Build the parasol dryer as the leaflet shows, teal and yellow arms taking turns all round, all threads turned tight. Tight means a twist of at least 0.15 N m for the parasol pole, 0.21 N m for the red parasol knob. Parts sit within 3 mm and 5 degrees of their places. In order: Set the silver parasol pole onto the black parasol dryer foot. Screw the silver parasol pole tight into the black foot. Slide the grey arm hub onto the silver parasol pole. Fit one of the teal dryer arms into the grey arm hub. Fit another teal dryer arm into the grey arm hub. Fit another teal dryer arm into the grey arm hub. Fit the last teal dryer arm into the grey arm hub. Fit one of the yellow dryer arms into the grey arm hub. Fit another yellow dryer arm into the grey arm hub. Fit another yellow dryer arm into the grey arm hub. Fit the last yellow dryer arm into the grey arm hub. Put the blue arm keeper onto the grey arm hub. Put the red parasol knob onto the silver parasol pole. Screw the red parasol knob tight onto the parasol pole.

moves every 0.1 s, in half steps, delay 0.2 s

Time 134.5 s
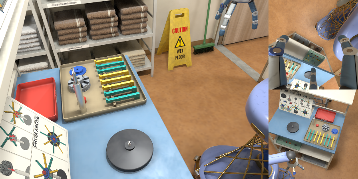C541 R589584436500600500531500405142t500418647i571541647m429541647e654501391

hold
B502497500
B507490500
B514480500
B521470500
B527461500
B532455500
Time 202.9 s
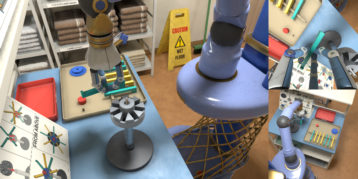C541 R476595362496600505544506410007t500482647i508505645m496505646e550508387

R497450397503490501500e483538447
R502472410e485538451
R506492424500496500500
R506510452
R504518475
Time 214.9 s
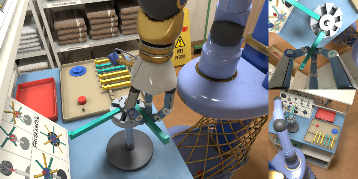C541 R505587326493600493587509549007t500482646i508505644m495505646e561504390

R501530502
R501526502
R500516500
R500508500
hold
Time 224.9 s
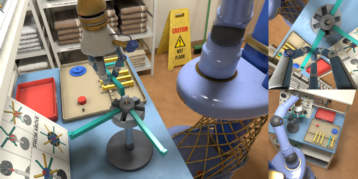C541 R480584360507600505414509450007t500482646i508505644m496505646e555514373

R500506500498502501500
R501512497498504504500
R501518497498504504500
R502524499498502504500
R500530500
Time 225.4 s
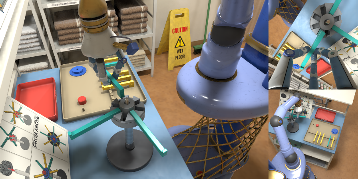C541 R480586360506600504413507451007t500482646i508505644m495505646e555514373

R500532500
R500528500
R501524502
R500514500
R500508500
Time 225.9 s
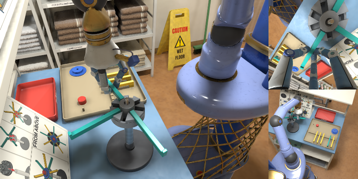C541 R480594359505600503413506452007t500482646i508505644m495505646e555514372

hold
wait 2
Rt500505498i497497498m503495498
R500498500500498500500t500501500i499500500m501500500
Rt500499500i501500500m499500500
Rt500499500i501501500m499501500
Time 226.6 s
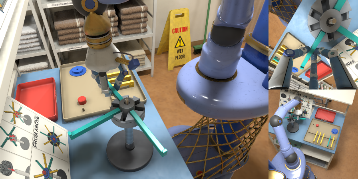C541 R480595359505600503413506452007t500481646i508505644m495505646e555515371

Rt500498499i502501499m498501499
Rt500498500i503501500m497501500
Rt500495500i507504501m489504500
Rt500496500i508504502m488505501
Rt500501500i505502502m492503501
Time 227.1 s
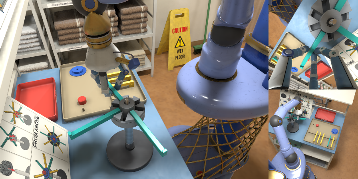C541 R480595359505600503413506451013t500478646i510506644m493507646e555515371

R500490500t500497500i507504502m492504501
R500478500500502500500t500495500i508505501m492504500
R499456510500498500500t500496500
R497438527500492500500
R493456562497482499500e503478536
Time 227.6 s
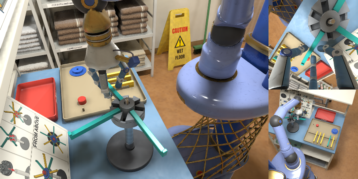C541 R480593359505600503413506451034t500473647i521512647m479512647e555514372

R488494598497470499500e497478541
R487526615497462499500e490480546
R488538617498456501500e483484545
R488546617498452501500e478490541
R488548617498450501500e472494540
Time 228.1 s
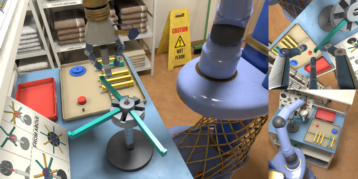C541 R478587378504600502424504435041t500472647i525514647m476515646e555509382

R487548615498448501500e469498537
R489550614499446503500e463502536
R489552611499448503500e459506533
R488552612499448503500
R488552612499448503500
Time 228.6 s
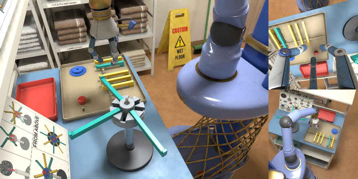C541 R475600408503600501462502408041t500472647i525514647m475515646e547508392

R488556612499450503500
R488558609499454503500
R487562608499456503500e440532547
R490564592499464503500
R491562571499472503500
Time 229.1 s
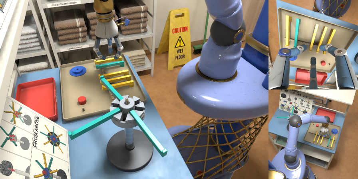C541 R472615437501600500507500400041t500472647i525514647m475515646e533512404

R494550545501482502500
R497538523501490502500
R500522507
R501512502
R500504500501500502500
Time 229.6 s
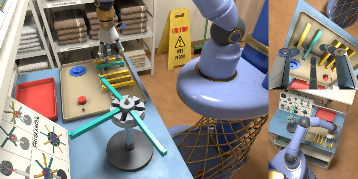C541 R470629454501600499529499404041t500472647i525514647m475515646e522519414

hold
hold
hold
hold
R500508500500502500500t500504500i497498500m503498500
R500518500t500505500i496497500m504497500
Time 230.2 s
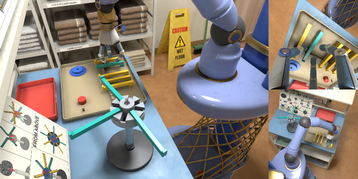C541 R470631454500600500530500405041t500472647i525514647m475515646e521520414

R501528502t500505500i496497500
R501534502t500505500i496497500m504498500
R500526500t500505500i496498500m504498500
R500514500t500505500i496498500m504498500
Rt500505500i495498500m504498500
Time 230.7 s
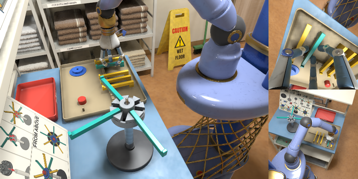C541 R470637454500600500529500404029t500479647i520511647m480512646e519522415

R500502500t500505500i496498500m504498500
Rt500505500i496497500m504497500
Rt500499500i500499500m504497500
Rm505497500
Rt500499499m505496499
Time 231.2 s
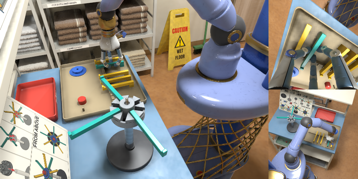C541 R470638454500600500529500404018t500484647i515509647m485509647e518523415

R500498500m506496499
R500488500m506496499
R501476497500502500500
R505458488500512500500m506495499e520482479
R510442473500526500500i499500500m502497499
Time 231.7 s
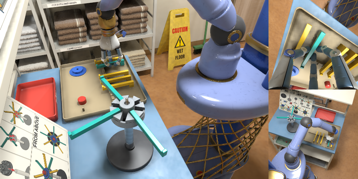C541 R470636454500600500529500404016t500481647i515509647m491507648e518522415

R520434448499544498500t500506497i494497497m505496496
R530434429498558497500t500510496i490494495m509493493
R535436414498570497500t500512495i488493493m512491492
R536440409500576496500i493495496m509491493e569466445
R536444409500580496500m507490494e569472447
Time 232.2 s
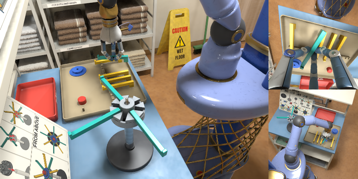C541 R475621442500600499493499400009t500483646i510506644m495506646e529514406

R536448409500582496500i496496498e571474455
R536452411498584497500m506489495e570478465
R536452409497586495500
R535452410499586494500
R534454412499586494500e563492472
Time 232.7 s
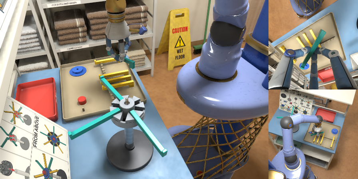C541 R484607418500600497427498431008t500483647i509506644m496506646e549506394

R536456411499588494500i496495497m505488494e561498466
R537456410499586494500e559504458
R536456411500584493500e559512446
R536456409500584493500i497496498e559524435
R539456405500584493500e558532429
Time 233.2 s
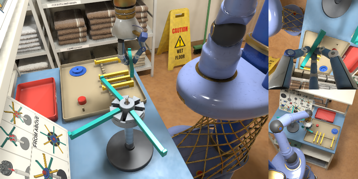C541 R494595395502600495400502502007t500482647i509505644m496505646e566504386

R538456403501582495500e555538428
R539460402501576495500i498496498m504488494e551542433
R538464400499570494500e548546439
R536476409499558494500
R529490424500544496500
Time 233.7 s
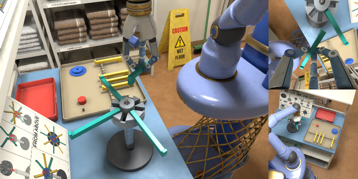C541 R504584370503600495427506568007t500482647i509505644m496505645e582513369

R520506451498528497500
R510516473499514498500
R504516491499506498500t500512494i499496499m504488495
R501508497
hold
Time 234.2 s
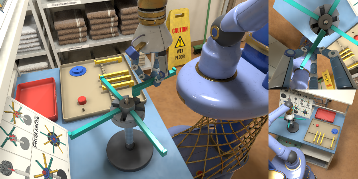C541 R510584355504600494451508587007t500482647i509505644m496505645e589521360

hold
hold
R500500500
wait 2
R501502502497496502500i500495499
R503504505495494503500
R502506503
R500510500499498498500t500513493
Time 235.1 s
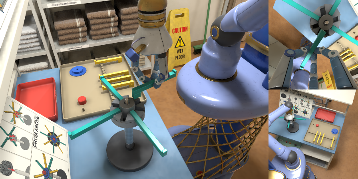C541 R510584355504600492450509586008t500482647i510505644m496505645e589521360

R497518499501500497500
R497526499t500513494m503489496
R500530500
R500530500
R500528500
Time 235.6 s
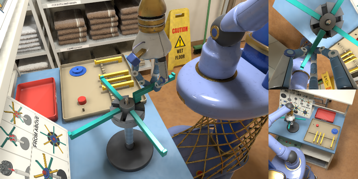C541 R510588356505599491449510585008t500482646i510505644m496505645e588521360

R500524500
R500514500
R499506503
hold
R500500500
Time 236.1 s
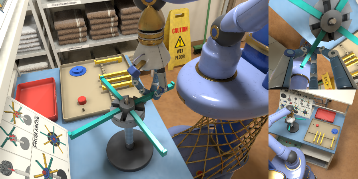C541 R510595355505599491449510585008t500482647i510505644m496505646e588522358

hold
hold
R500500500500498500500t500510496i500497500m503492497
Rt500503499i500499500m501497499
R500500500500498500500t500499500i501500500m499500500
Ri501501500m499501500
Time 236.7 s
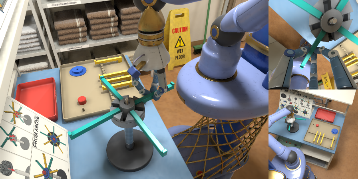C541 R510595355505599491448510585008t500481647i510505645m496505646e588522358

R500498500t500499500i502501500m498501500
Rt500498499i503501500m497501500
Rt500495499i506503500m492503500
Ri507504501m488505500
Rt500501500i503502502m492503501
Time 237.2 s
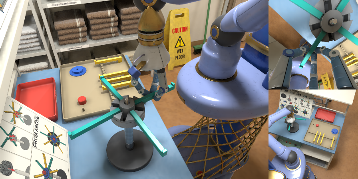C541 R510595355505600491447510584014t500478647i512506645m493506646e588522358

R501492502t500497501i506504502m490504501
R501480502500502500500t500494500i508505501m491505501
R499460505500498500500t500495500e501494506
R494440510501488502500
R483452531499466503500m498501500
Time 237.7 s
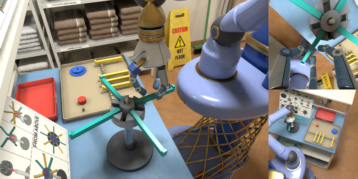C541 R510592356505600491448510585036t500472647i522512647m478513647e588521359

R471490561499440505500
R463522578499420505500
R466536576500414507500
R467540571501410509500
R469542565501410509500e456470554
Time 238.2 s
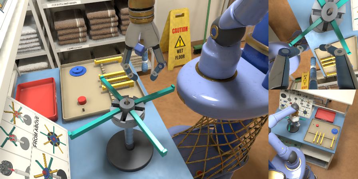C541 R503588369504600492414508551041t500471647i525514647m476514647e582513368

R471542564502408508500e453476554
R471542561501408506500e454480551
R473542560501406506500e453486546
R473542560501406506500e454492537
R472542559501408506500e455498527
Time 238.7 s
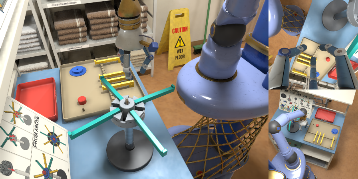C541 R496600386504600495405502470042t500471647i525514647m475515647e569505383

R473544560501408506500e451502520
R471546561500408504500e451506515
R471548561500408504500e445512514
R471552561502412503500e443516513
R473558560502414503500e439518515
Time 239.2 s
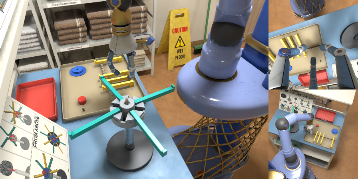C541 R488612402502600498459499409042t500471647i525514647m475515647e556505390

R478558553502426503500e444520515
R482554541502442503500
R489544525501462502500
R495532512501478502500
R499520505501490502500
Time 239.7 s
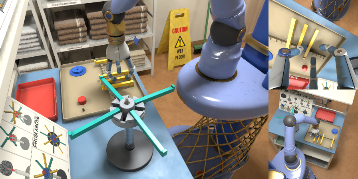C541 R482626415501600500523500403042t500471647i525514647m475515647e541510394

R501510502
R500504500
hold
hold
hold
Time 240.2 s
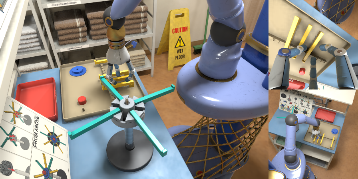C541 R482630416500600500530500405042t500471647i525514647m475515647e537512395

hold
R499508498t500503500i497498500m503498500
R499518498500502500500t500505500i496498500m505497500
R499530498t500505500i496498500
R502536499t500505500i495498500m505497500
R503530501t500505500i496498500m505497500
R500516500t500505500i496497500m505497500
Rt500505500i496497500m505497500
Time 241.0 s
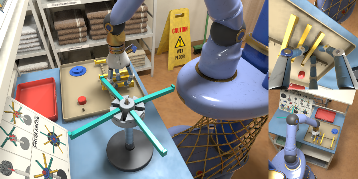C541 R482636416500600500529500404031t500477647i520512647m480512647e533514394

Rt500505500i495497500m505497500
Rt500505500i495498500m505497500
Rt500500499i495497500m506496499
Rt500499499i500500499m506496499
Ri501500499m506495499
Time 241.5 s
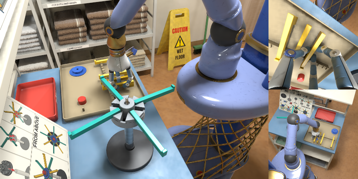C541 R482638416500600500529500404017t500483647i514509647m487509648e532515394

R500498500m506495499
R500490500m506495499
R500476500t500505498i495497498m505495496
R499454494500504500500t500509497i491494496m509493493e528484493
R493434484500508500500t500511495i488493494m511492491
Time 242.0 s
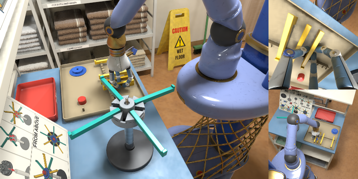C541 R482637416500600500529500404014t500480647i514508646m493506648e532515394

R487414466502512499500i492495495
R482402450503516498500t500511495i492495495
R480398435503520498500m508491494
R478402427504522500500e539490479
R477404418504524500500e530498473
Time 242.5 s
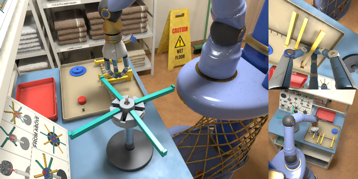C541 R479618410500600501521501402007t500482646i508505644m496505645e544509392

R479410410503524498500e519504470
R480418405503524498500e510510466
R482426399504524500500
R485434393503524501500
R487444389502524499500
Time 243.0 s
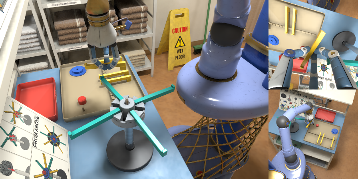C541 R474594388501600505500505400007t500482646i508505644m496505646e551508386

R490458382502522499500
R492472381503518501500m507490494e481544444
R497490393503514501500e481544448
R499506412500512500500e481538460
R498518445e486526473
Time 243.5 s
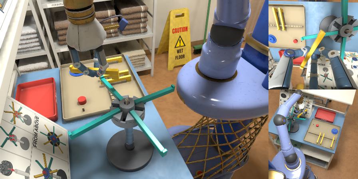C541 R471580359502600508480509402007t500482646i508505644m496505646e549516374

R499522470e494516485
R500516488e499506494
R500508496e499502498
Rt500511495m506490495
R500500500500502500500
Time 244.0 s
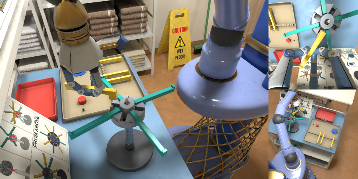C541 R471584346502600509475509404007t500482646i508505644m496505646e546522367

hold
R500500500500500500500
hold
hold
R503504501499498503500
R505510501500496504500
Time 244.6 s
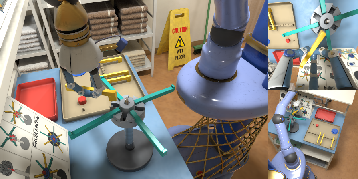C541 R471584345502600509474509404007t500482646i508505644m495505646e546522367

R507518500501496506500
R507526500501496506500
R504530500
R503530501i492494495m505490495
R500528500
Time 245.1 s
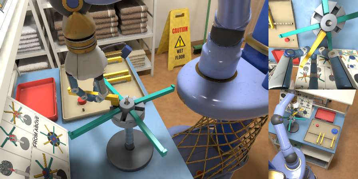C541 R472589346498600509477508403007t500482646i508505644m495505646e549521367

R500526500t500510496i493495496m510492493
R500516500
R501508502
R501502502
R500500500
